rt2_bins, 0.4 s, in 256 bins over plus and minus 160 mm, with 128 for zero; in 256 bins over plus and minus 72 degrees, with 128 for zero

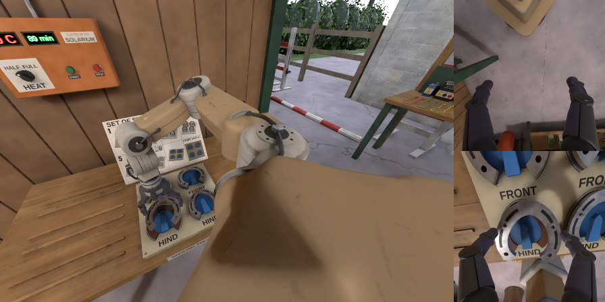R 351 -346 78, 0 0 -100, -85 -52 0, 106, tips 0 -62 147, 0 60 147. L 307 313 97, 0 0 -100, -63 77 0, 126, tips 0 74 147, 0 -73 147. Base. Head -75 39. Camera 42 -83 617, 20 -75 -63, -97 -26 0

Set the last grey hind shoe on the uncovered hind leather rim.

0 132 137 121 128 128 143 70 128 128 128 128 128 128 128 128 128 128 128 128 0 128 128 128 128 128 128 128 128 128 128 128
